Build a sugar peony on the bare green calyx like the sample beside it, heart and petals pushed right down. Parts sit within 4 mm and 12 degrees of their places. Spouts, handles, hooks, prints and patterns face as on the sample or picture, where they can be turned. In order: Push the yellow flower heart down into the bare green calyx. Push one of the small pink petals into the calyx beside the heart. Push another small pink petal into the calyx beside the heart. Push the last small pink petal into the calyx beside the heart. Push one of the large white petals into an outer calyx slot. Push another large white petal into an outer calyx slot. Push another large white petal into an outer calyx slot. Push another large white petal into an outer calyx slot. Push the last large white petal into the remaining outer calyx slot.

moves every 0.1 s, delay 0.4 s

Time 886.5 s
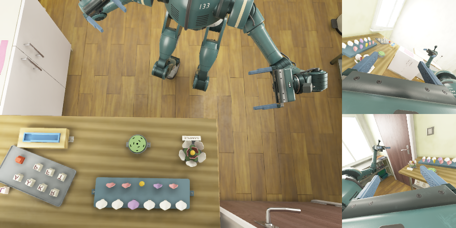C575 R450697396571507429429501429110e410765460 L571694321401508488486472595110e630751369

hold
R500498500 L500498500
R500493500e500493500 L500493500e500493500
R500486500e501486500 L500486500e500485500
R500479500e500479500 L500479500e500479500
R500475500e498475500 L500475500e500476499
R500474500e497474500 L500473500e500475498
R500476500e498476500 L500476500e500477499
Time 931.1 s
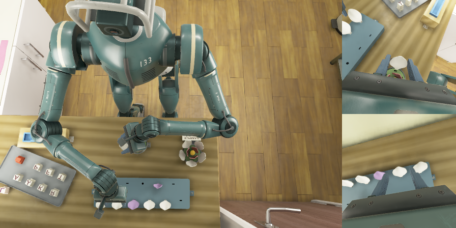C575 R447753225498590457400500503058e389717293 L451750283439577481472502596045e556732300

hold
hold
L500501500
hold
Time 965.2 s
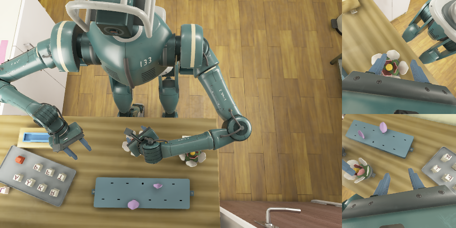C575 R417736274532581450416500446050e338708341 L468746295459581543574501568065e560705291

L537478488501460503500
L535481489501464502500
L528487490501474502500
L520493492500484501500
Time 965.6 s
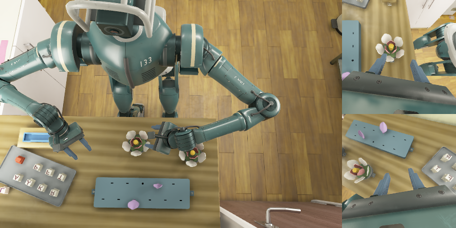C575 R417736274532581450416500446050e338708341 L484736290440578515526501597065e583700309

L510499495500493500500
L502502498500498500500
L499503499
hold
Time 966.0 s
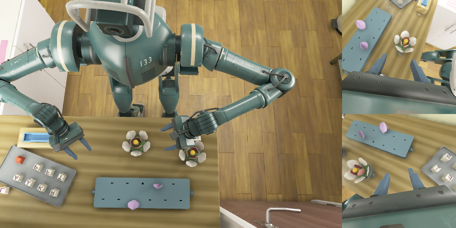C575 R417736274532581450416500446050e338708341 L497729285437576487480500598065e596695329

hold
hold
hold
hold
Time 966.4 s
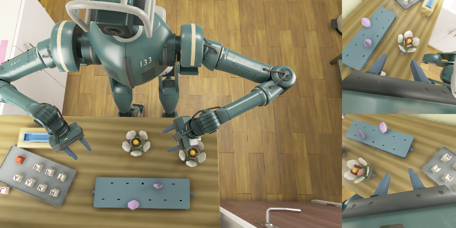C575 R417736274532581450416500446050e338708341 L498729284437576484476500597065e597694331

hold
hold
hold
hold
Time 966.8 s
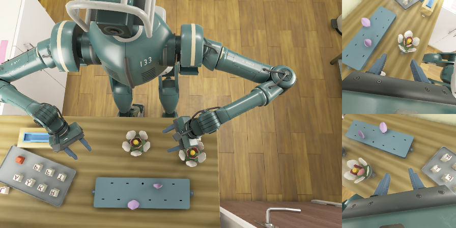C575 R417736274532581450416500446050e338708341 L498730284437576484476500597065e597694331

hold
hold
hold
hold
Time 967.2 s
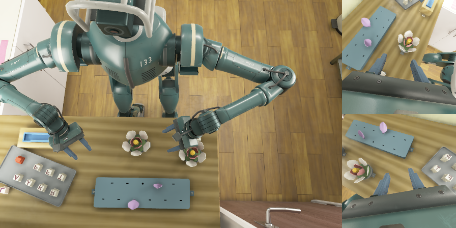C575 R417736274532581450416500446050e338708341 L498730284437576484476500597065e597694331

done
